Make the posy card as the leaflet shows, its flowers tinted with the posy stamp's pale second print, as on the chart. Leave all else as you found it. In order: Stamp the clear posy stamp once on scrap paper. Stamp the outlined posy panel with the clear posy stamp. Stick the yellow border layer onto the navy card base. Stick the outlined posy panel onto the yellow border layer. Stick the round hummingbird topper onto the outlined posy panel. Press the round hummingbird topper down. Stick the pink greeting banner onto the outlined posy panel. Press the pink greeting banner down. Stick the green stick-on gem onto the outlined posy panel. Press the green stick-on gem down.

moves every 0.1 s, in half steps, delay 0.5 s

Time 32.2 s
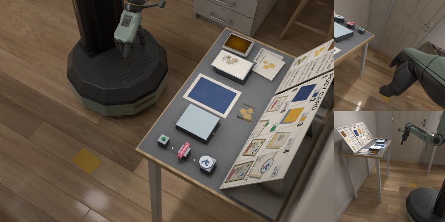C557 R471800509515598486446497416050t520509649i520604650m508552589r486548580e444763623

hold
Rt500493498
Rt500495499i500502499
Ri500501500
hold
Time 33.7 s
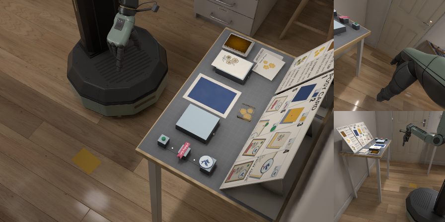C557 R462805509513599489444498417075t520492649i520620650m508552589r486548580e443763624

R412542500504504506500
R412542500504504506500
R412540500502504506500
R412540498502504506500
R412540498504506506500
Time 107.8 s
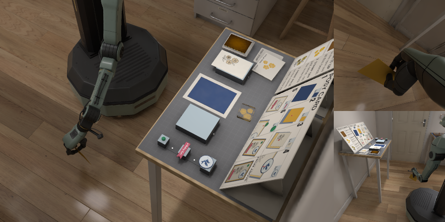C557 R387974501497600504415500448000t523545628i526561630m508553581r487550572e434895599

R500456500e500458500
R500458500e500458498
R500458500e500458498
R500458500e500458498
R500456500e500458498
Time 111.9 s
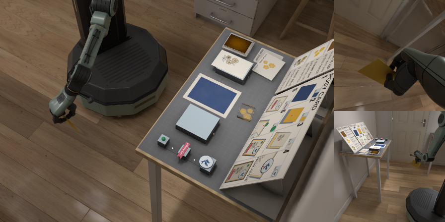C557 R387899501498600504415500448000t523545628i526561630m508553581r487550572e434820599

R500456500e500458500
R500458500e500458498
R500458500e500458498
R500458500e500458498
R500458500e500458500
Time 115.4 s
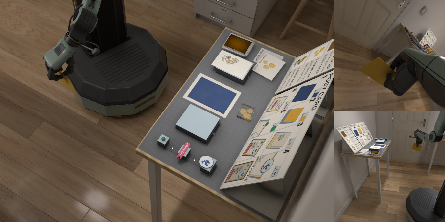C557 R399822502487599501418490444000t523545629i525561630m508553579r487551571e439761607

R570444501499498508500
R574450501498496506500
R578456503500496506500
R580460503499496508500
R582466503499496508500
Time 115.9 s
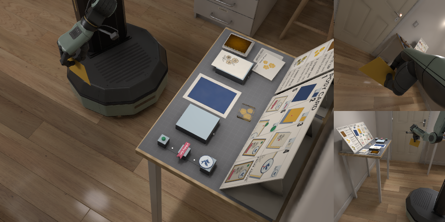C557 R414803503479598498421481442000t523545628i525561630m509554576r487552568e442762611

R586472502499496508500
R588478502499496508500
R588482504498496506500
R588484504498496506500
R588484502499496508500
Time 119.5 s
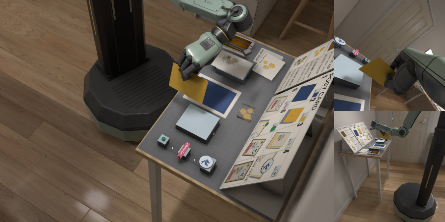C557 R517780463453587483438454437000t523545628i525561630m509554576r487552568e500755556

hold
hold
hold
hold
hold
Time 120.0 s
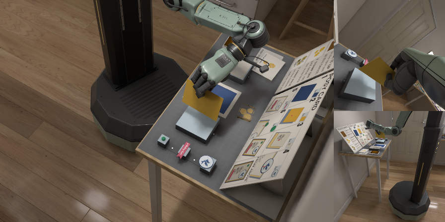C557 R526780448453587483438454437000t523545628i525561630m509554576r487552568e510755541

hold
hold
R488514493500496502500
R477530483502492502500
R473540480502492504500
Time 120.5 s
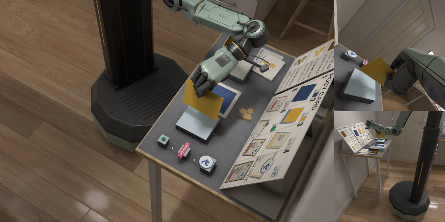C557 R526779448453587483438454437000t523545628i525561630m509554576r487552568e510755541

R473540480502492504500
R481536487502492502500
R492528495500492502500
R498514500500494502500
hold
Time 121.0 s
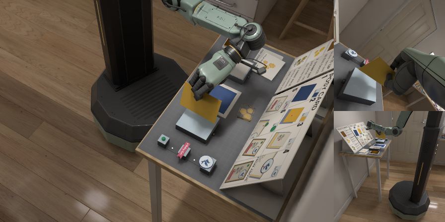C557 R524783447452586483440454435000t523545628i525561630m509554576r487552568e508756542

hold
hold
R500498498t500502499i500498499
Rt500501500i500499500
R500498498t500499500i500501500
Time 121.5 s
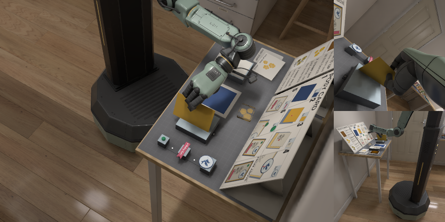C557 R519791444451585481446453430000t523545628i525561630m509554576r487552568e504757543

R500498498i500501500
R502498500t500499500i500501500
Rt501498500i500501500
R502500504t500494500i499506500m500500501r500500501
R504502506t500490501i499512500m500499506r500498505
R507506508t499486502i498514500m500498509r500497508
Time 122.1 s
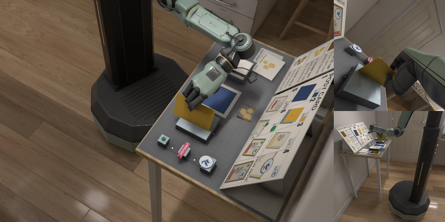C557 R519791443451585481446453430000t523544629i525561631m509554576r487552568e504757543

R507508510t500484501i499512500m499498509r500497508
R509512513t499487500i499506500m499500507r500499506
R509516515t500493498
R509518517r500500502
R509520517t500501499m500500501
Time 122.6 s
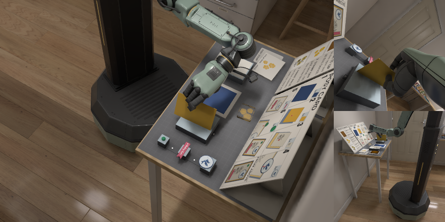C557 R520790444451585481446453430003t523538629i525568631m509554578r487551570e504757544

R509522515t500502499m500500501
R509524513t500503499
R509526511t500504499
R509526509t500504499
R507524508t500504500
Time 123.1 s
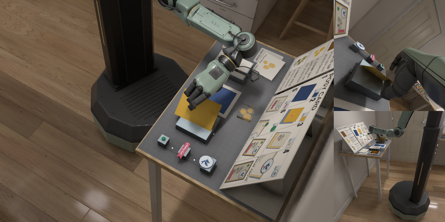C557 R522794448451585481446453430025t522522628i523579631m508553588r487549579e505758545

R505522508t499503500
R502520506t499502500
R500516504
R500508502t500501500
hold
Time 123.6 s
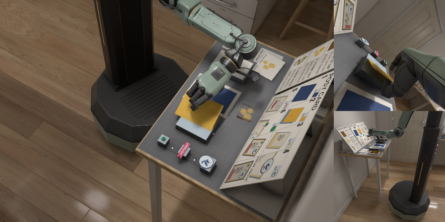C557 R525801451451585481446453430020t522527627i523579631m508552589r487548580e505758547

Rt500500501
hold
R500502500t500499502
R500506500
R500512500
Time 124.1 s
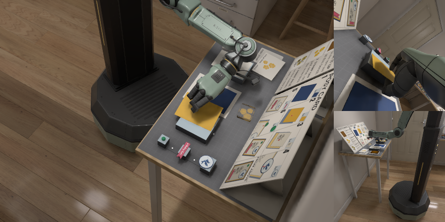C557 R525806453451585481446453430017t522530627i523579631m508552589r487548580e505758547

R502514500t501499500
R502512500
R500508500
R500508500t500499500
hold
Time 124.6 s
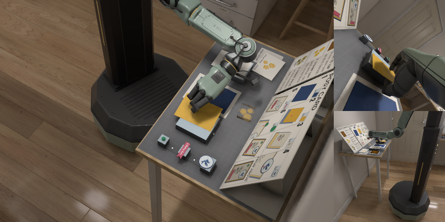C557 R526806453451585481446453430017t522530629i523579631m508552589r487548580e506758547

Rt500503500
Rt500502499i500498499
Rt500504499i501496499m500500497r500500498
Rt500504499r500500496
R502504502504500498500t500501500i500499500r500500498
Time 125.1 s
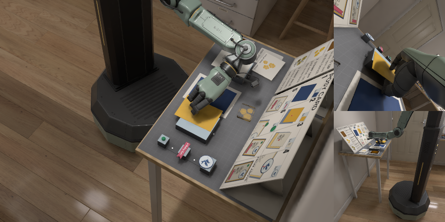C557 R526809453451585481446453430018t523529629i523580631m508552589r487548580e506757546

R504506504508500495500t499495501i499506501m500500501r500500501
R506508506510500493500t499492502i498510501m500500503r500500503
R506508506510500493500t499491502i499510501
R504506506510500495500t500492500i499508501
R502506504510500495500t500497499i499505501
R500504502
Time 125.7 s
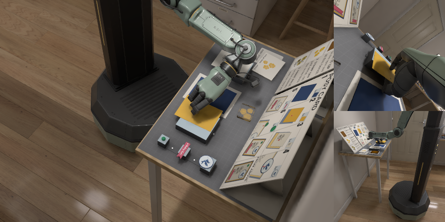C557 R526809453452586482445454430016t523532629i523581630m508552586r487548577e506757546

hold
Ri500501502
hold
Ri500500502
R498506500
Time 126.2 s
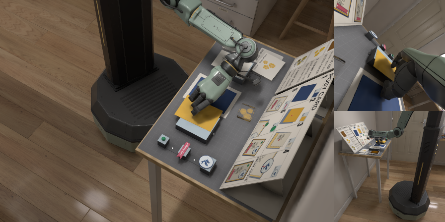C557 R528810454456589488443462427031t522522630i522592630m508552589r487548579e506757546

Ri500499501
R498502500
R498496500
R502494506i500499501
R507492512i500499500
R507482514i500499499
R505472510
R502466504500498496500
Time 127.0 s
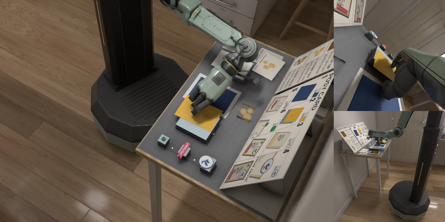C557 R528810454456589488443462427031t522522629i521592631m508552589r487548579e506757546

R498462500501496492500
R486460501501494482500
R476460500498492472500
R462470500498488468500
R448486499500488466500
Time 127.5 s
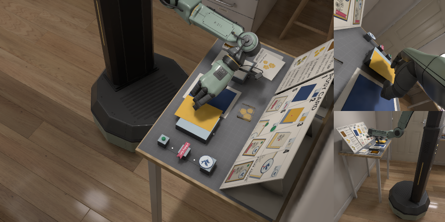C557 R529805457457589489443463426030t522522629i522590631m508552589r487548579e506758547

R446498500500488466500
R452502499500486466500
R462502500500486466500
R470502500500488466500
R480500499500492476500
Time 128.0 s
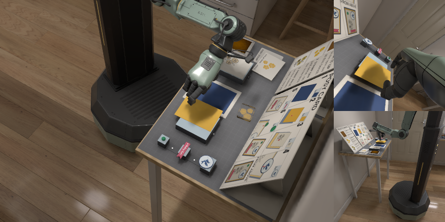C557 R524796457480597486443477421030t522522629i522590631m508552589r487548579e496761554

R492500499499498490500
hold
hold
R500500502
Rt500499502i499502503
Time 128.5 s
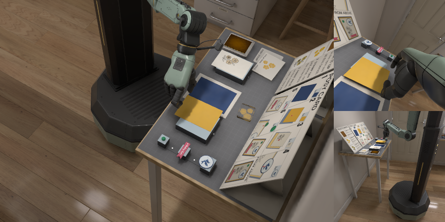C557 R514796457513598487448496415030t522522629i522590631m508552589r487548579e483764566

Rt500493511i498511513
Rt501481518i498523518
Rt501471515i499525513
Rt500475507i500518504
Rt498486501i501510499
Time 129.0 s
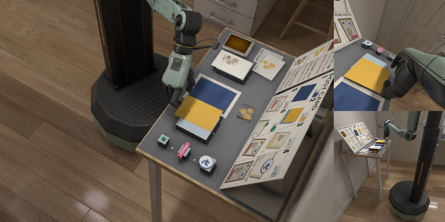C557 R514796457515598487448496414030t522522629i522590631m508552589r487548579e482764568

Rt497494499
hold
hold
hold
R500514500
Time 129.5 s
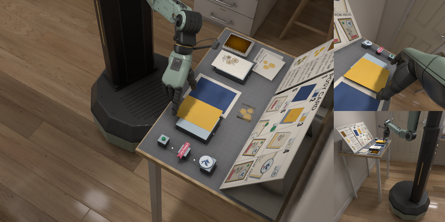C557 R514796457515598487448496414074t523493649i519621650m508552589r487548579e482764568

R502528500
R502536500
R502536500
R500530500
R500520500
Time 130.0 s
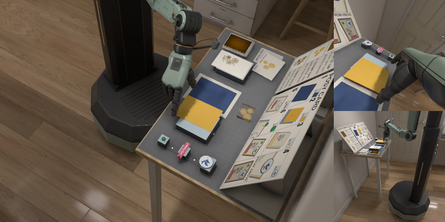C557 R514796456515598487448496414082t520487648i520625648m508552589r487548579e482764568

R500510500
hold
hold
hold
hold
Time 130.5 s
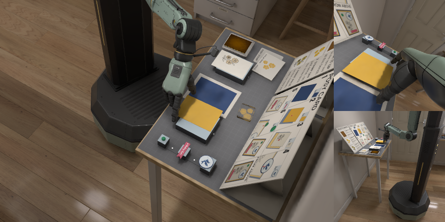C557 R514805456515598487448496414083t520487648i520625648m508552589r487548579e481764569

Rt500506501i500493501
Rt500509501i500490501
Rt500511501i500489501
Rt500510500i500490500
Rt500511500
Rt500501500i500498500
Rt500503501i500494501m500500499r500500499
Rt500507502i500489502m500500496r500500496
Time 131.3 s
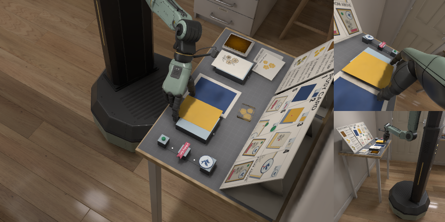C557 R514806456515598487448496414071t520495649i520616650m508552589r487548579e481764569

Rt500509501
Rt500511501i500490501m500500496r500500496
Rm500500496r500500497
Rr500500497
Rm500500496r500501497
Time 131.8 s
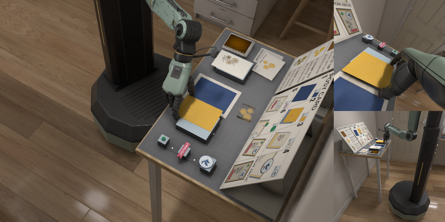C557 R514806456515598487448496414064t520499649i520612649m508553589r487548579e481764569

hold
R500498500m501500496r500501497
R500494500
R500482500m500501497r500501497
R502472504
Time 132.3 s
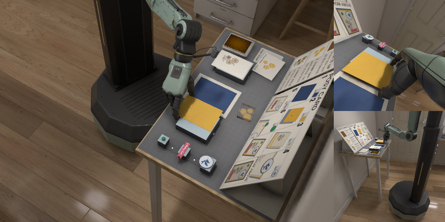C557 R514806456515598487448496414063t520500649i519610650m508553582r487549573e481764569

R509470517
R520476535m500501499r500501499
R532486554
R538496566
R540502567502502500500
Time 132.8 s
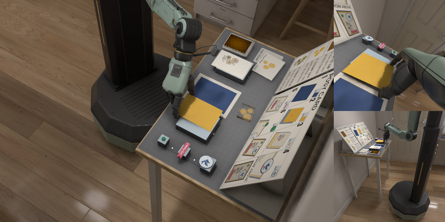C557 R514803456515598487448496414063t520500649i519610650m508553577r487550568e481764569

R538506562
R531514548
R522524537500502498500
R516528525
R507526514502500500500
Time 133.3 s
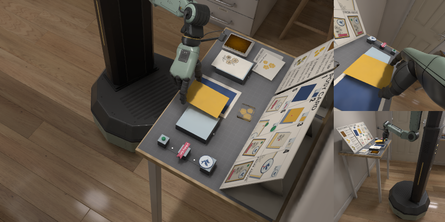C557 R522799469515598486448496415064t520500649i519610650m508554576r487551567e478764574

R502516506
hold
hold
hold
R500506500
